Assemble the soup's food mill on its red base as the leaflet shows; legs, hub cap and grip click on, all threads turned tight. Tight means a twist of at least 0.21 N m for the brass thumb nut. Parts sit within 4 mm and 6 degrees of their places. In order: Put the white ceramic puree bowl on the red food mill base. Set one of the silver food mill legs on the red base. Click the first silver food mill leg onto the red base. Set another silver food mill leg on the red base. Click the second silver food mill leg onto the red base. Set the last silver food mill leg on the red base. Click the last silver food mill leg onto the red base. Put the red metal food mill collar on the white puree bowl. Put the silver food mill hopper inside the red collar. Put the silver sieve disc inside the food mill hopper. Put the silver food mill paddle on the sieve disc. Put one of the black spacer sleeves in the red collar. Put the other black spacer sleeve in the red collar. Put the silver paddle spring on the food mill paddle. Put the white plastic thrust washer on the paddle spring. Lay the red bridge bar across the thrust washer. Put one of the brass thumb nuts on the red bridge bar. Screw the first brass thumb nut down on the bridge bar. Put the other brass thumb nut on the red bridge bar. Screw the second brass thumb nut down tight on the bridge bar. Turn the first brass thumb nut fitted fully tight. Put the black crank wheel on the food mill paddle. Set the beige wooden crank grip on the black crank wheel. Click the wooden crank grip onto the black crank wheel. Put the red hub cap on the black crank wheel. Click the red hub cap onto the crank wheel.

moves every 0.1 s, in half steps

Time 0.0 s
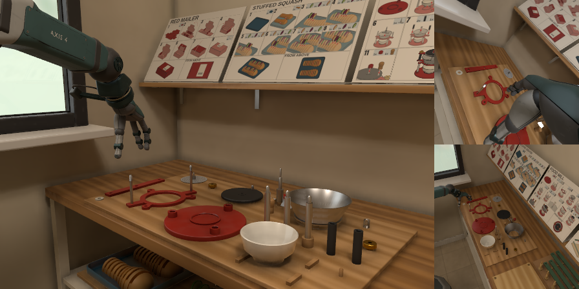C510 R446545479500600500532500595096t515488623i521606624m504606625e412481367

hold
R501500487
R505500467500502500500
R512498440500506500500
R516498416500510500500
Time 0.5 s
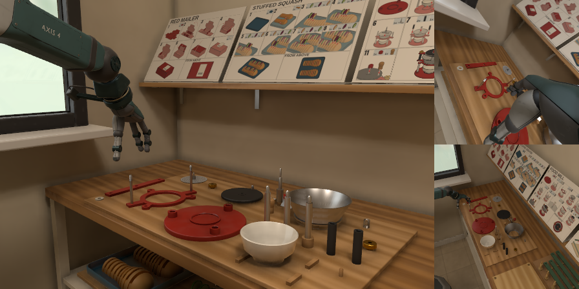C510 R447545470500600500535500594096t515488623i521606624m504606625e410479361

R520500396499512502500
R522500386500514500500
R522500386500514500500
R521498392497514501500
R518498415497512501500
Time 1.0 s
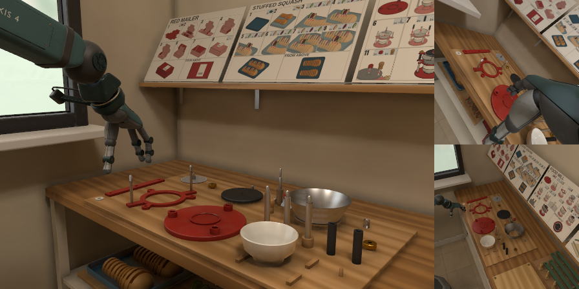C510 R452545441500600501547499588096t515488623i521606624m504606625e403472338

R515500439498508499500
R510500465498504499500
R506500485
hold
hold
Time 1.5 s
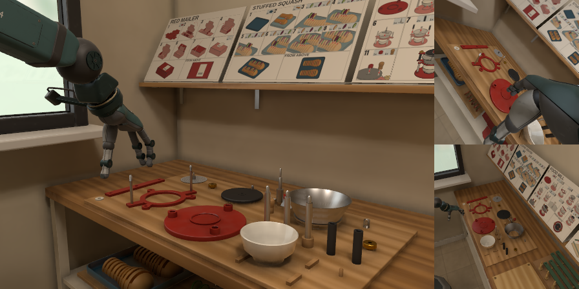C510 R454545434500600500549500587096t515488623i521606624m504606625e400472332

hold
B502500504
B507500514
R502500501 B514500529
R501500503 B520501543
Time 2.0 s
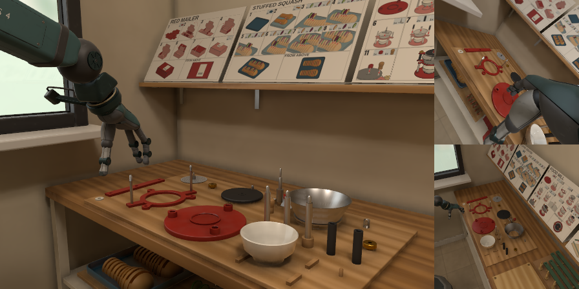C510 R451545439500600500545500589096t515488623i521606624m504606625e402472335

B525501554
B530502562
R500502500 B533502569
R499502502 B535502572
B534502571
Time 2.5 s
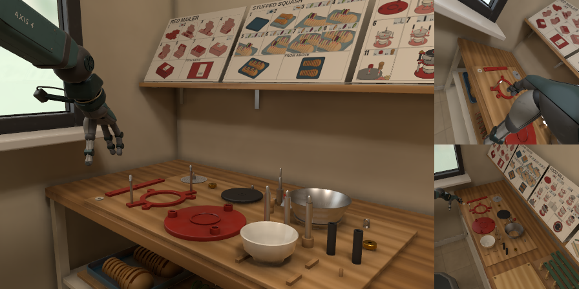C510 R430545465500600500520500598096t515488623i521606624m504606625e410472350

B533502570
B531502565
B527502556
B522501544
R499498497 B515501531
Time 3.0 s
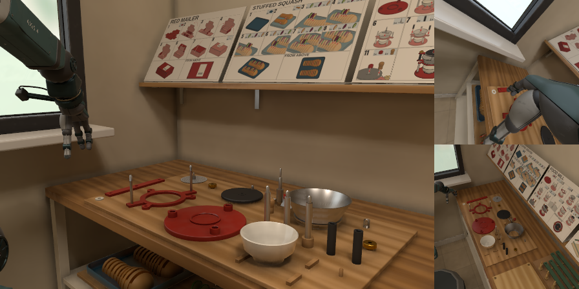C510 R411545480500600500500500600096t515488623i521606624m504606625e415472365

R501498498 B509501518
B503501507
R503500499 B501500501
B501501502
B502501505
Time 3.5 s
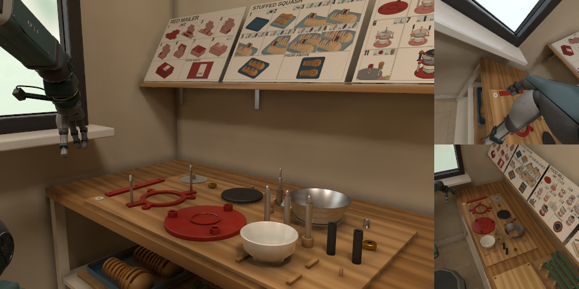C510 R407545482500600500496500600096t515488623i521606624m504606625e415472368

B503501507
B504501508
B504501509
B505501510
B506501512
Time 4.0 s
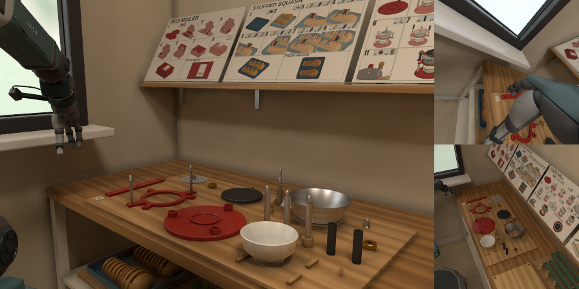C510 R404545484500600500493500600096t515488623i521606624m504606625e415472370

B506501513
B507501514
B507501514
B507501515
B508501515
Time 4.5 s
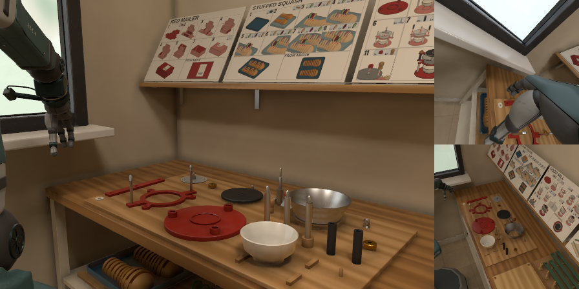C510 R397545487500600500487500599096t515488623i521606624m504606625e415472373

B508501517
B508501516
B508501516
B508501516
B508501516
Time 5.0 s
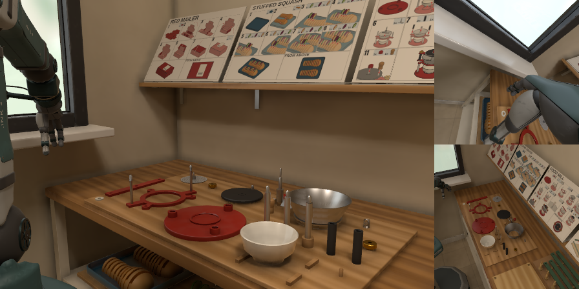C510 R390545491500600500480500598096t515488623i521606624m504606625e415472378

B508501517
B508501516
B507501515
B507501514
B507501513
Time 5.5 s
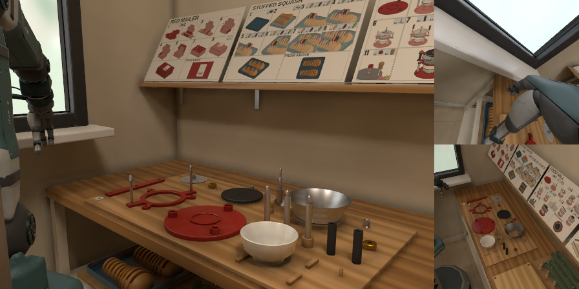C510 R382545493500600500474500597096t515488623i521606624m504606625e415472382

B506501512
B505501511
B504501510
B504501509
B503501508
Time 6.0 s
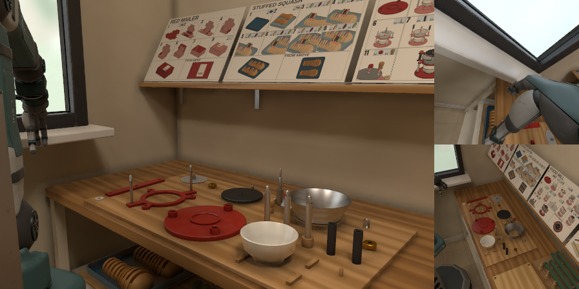C510 R378545495500600500471500596096t515488623i521606624m504606625e415472385

B502501506
B501501504
B501501503
hold
B501501502
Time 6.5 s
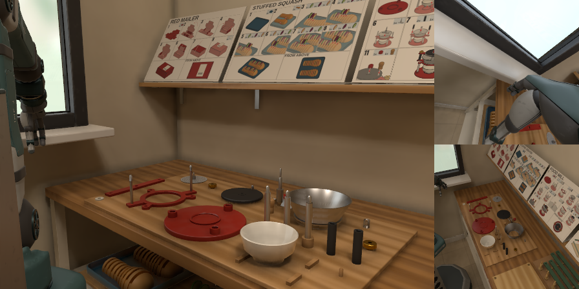C510 R377545495500600500470500595096t515488623i521606624m504606625e415472386

B501501504
B502501505
B503501506
B504501506
B504501506
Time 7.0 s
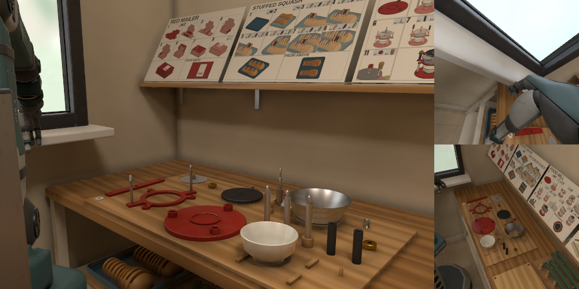C510 R374545495500600500468500595096t515488623i521606624m504606625e414472387

B503501506
B503501507
B504501508
B504501507
B503501504
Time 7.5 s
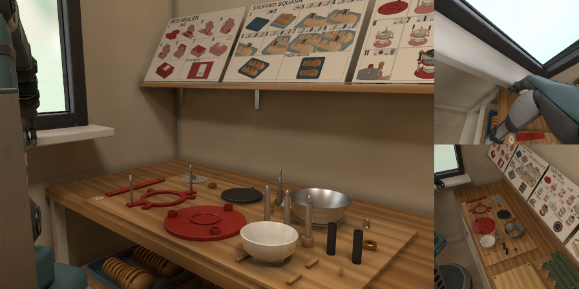C510 R371545496500600500465500594096t515488623i521606624m504606625e414472389

B502501504
hold
B500501503
hold
hold
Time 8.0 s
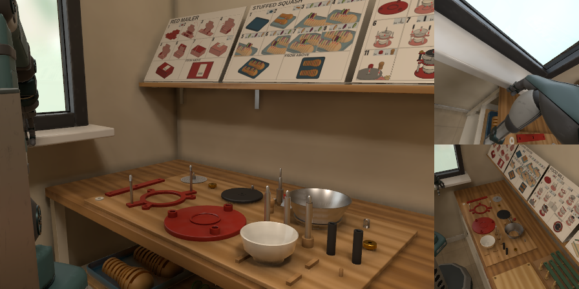C510 R370545496500600500465500594096t515488623i521606624m504606625e414472390

hold
hold
B500500500
hold
hold
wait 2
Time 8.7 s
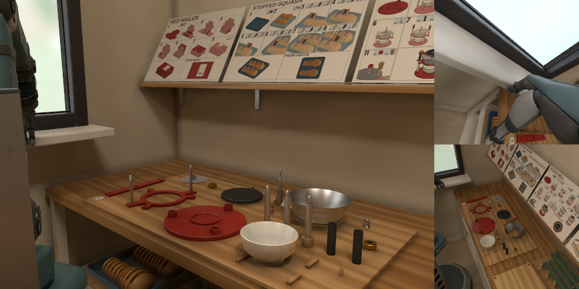C510 R370545496500600500464500593096t515488623i521606624m504606625e414472390

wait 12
Ri501500500m501500500
Ri502500500
Ri502500500m502500500
hold
hold
hold
hold
R518498493496506500500t500504501i501494501m500495500
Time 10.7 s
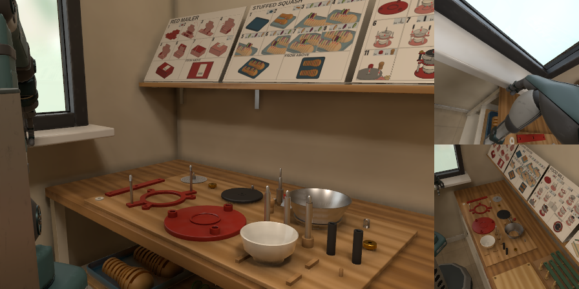C510 R371545496500600500465500594096t515488623i523605624m506606625e414472390

R539494484494512500500t500511501i501485501m500488500
R567490476489518500500t500512501i500486501m500488500
R587488467483526499500t500513500i500489500m500488500
R605488462480534500500t500511500i500489500m500488500
R615488459478538500500t500512500i500489500m500488500
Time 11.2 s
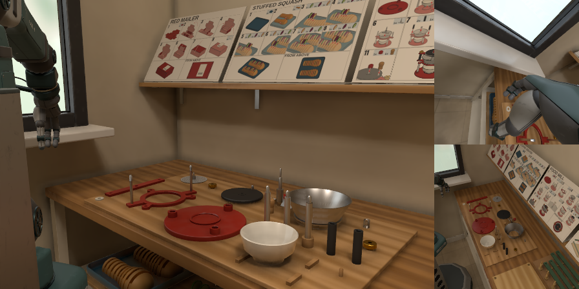C510 R392542487498599487488513598064t515506624i524584626m506587625e416472381

R619488459478540501500t500513500i500489500m500488500
R622488458480542502500t500511500i500488500m500488500
R624492457481544503500t500510500i500488500m500488500
R625498455481546503500t500509500i500494500m500488500
R625506455483546504500t500510500i500494500m500495500
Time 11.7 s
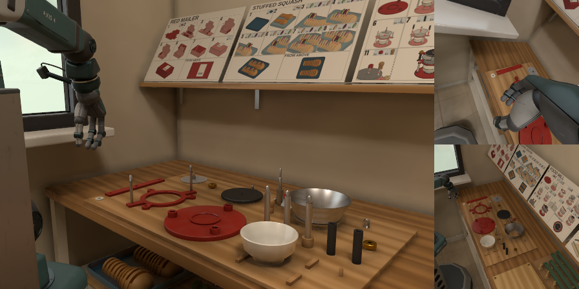C510 R419540476487596473523529593034t515521625i524569626m506570626e414473374

R628512454486548503500t500503500m500495500
R629516452490548504500t500504500
R627520451490546502500t500503499i500497499m500497499
R626524449492546503500t501510497i499495498m500495498
R626526449492546503500t500501500i500501500m501500500
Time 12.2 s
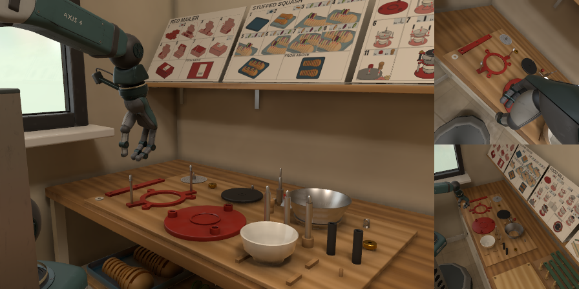C510 R449545464470592474559539571020t515529624i524564625m506564625e409473377

R626526447491544505500i500502501m500501501
R625526446493542506500
R623526445494542504500i500501500m500501500
R623526445496540505500
R622524447495538507500
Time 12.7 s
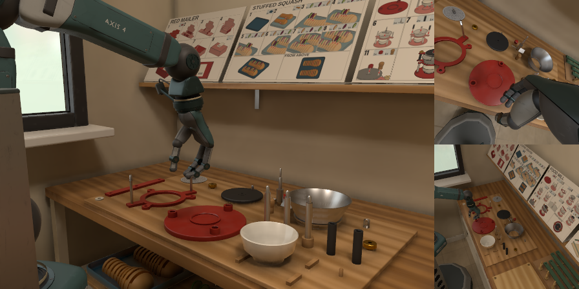C510 R483552451455588484580548537022t515528624i524566625m506565625e417472389

R620524446495536507500
R618526445495534507500
R617528447498532506500
R617528449498528506500
R615526448497526507500
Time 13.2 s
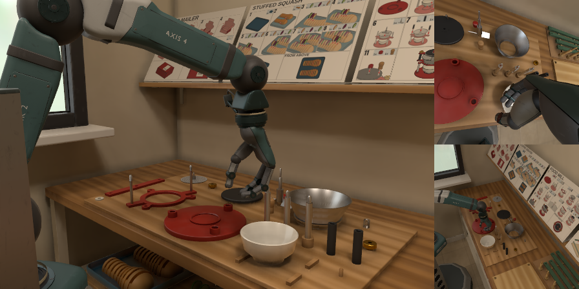C510 R514558438446584496583555510023t515528624i524566625m506566625e438476398

R615526448497526507500
R611526451498524506500
R603530456498522506500
R590534462498518506500
R560536475498510504500
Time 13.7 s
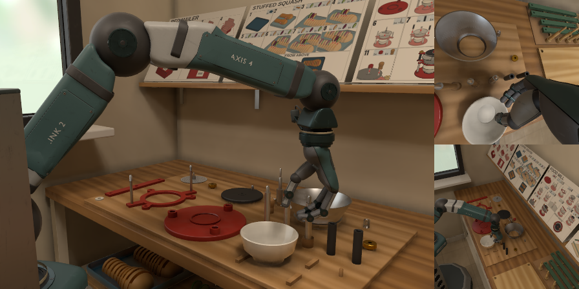C510 R541566426440580506579560492023t515528624i524566625m507566625e463488400

R529534488500504500500
R509520495
hold
R500502500500500500500
R499500502
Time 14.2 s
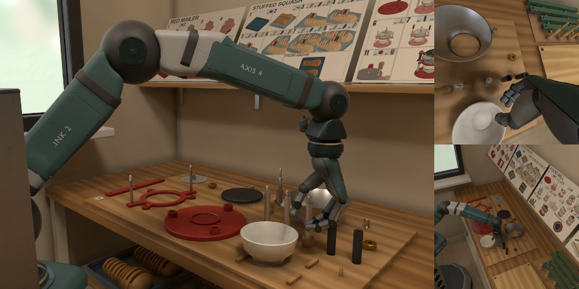C510 R543570425440580506579560492023t515528624i524566625m507566625e467491400

hold
hold
hold
R498514499
R496528500
R493540501
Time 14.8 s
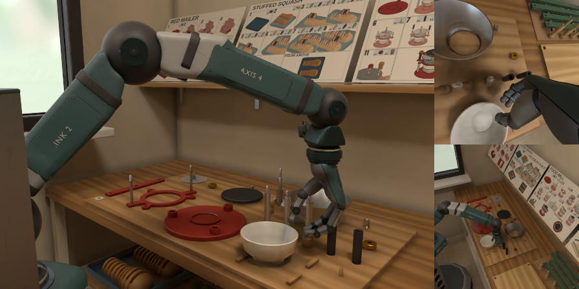C510 R543573425440580506579560492023t515528624i524566625m507566625e467491400

R493544501
R494536500
R496524500
R497514501
hold
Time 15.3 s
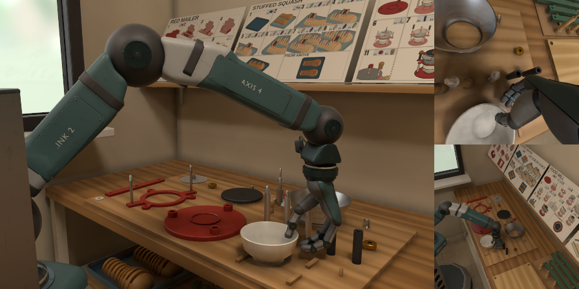C510 R541581426440580506579560492023t515528624i524566625m507566625e468492401

hold
Rt500505500i500495500m500495500
hold
Rt500505500i500495500m500495500
Rt500504500i500495500m500495500
Rt500504500i500495500m500495500
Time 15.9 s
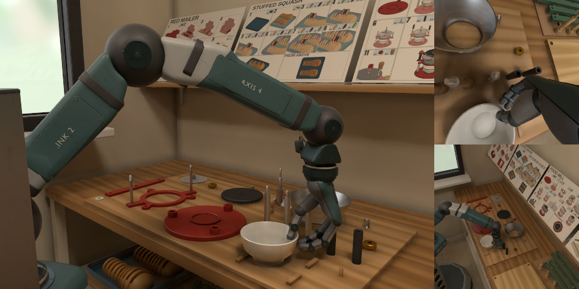C510 R541581426440580506579560492012t515533624i524561625m507560625e468492401

Rt500504500i500495500m500495500
Rt500499500i500494500m500495500
Ri500494500m500495500
Rt500502500i500498500m500500499
Rt500509498i499498499m500499499
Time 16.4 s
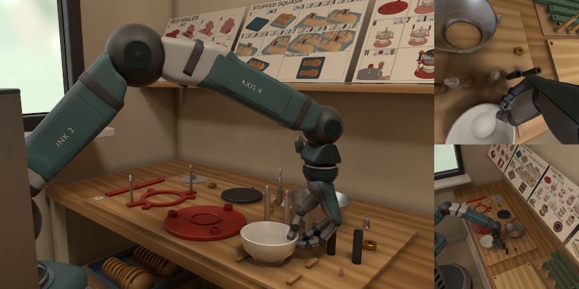C510 R541581426440580506579560492004t515533625i524553626m507553625e468492401

Rt501512497i499498498m500498498
Rt500508497m500498499
Rt501507498i499496498m499497499
Rt501508497i499495498m499496498
Rt501509497i499494498
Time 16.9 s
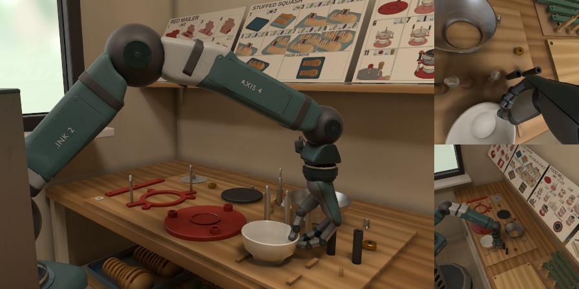C510 R541581426440580506579560492002t515537624i524554625m506553625e468492401

Rt501510497m500496498
hold
R498496499
R500482500
R500464500
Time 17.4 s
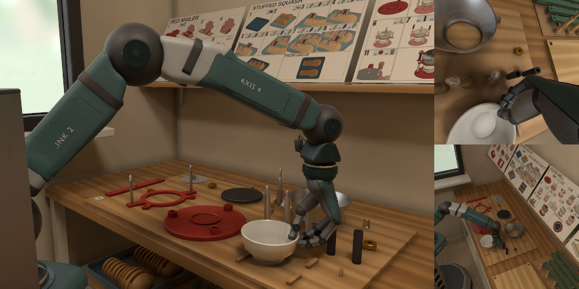C510 R541580426440580506580560492001t515537624i524553625m506554625e468491401

R491444505500498500500
R481428514500496500500t501510497m499495498
R456428533500490500500t501512496m499494497
R431438556499484502500t501513495i498493497m499493496
R414456570499480502500t501514495
